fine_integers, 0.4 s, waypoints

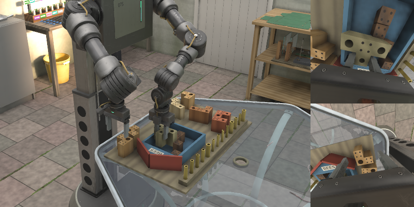R 223 -221 862, -1 0 -100, -100 1 1, 89. L 363 -80 821, 0 0 -100, 100 -2 0, 35. Base. Camera 1184 -1312 1772, -50 72 -47, 82 57 1
22277,-22060,86219,22086,-22291,-81,8900,36280,-8038,82106,22410,21969,26,3490,0,0,0

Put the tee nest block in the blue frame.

22272,-22062,86215,22085,-22287,-79,8900,36323,-8021,79408,22398,21974,36,0,11,0,-3
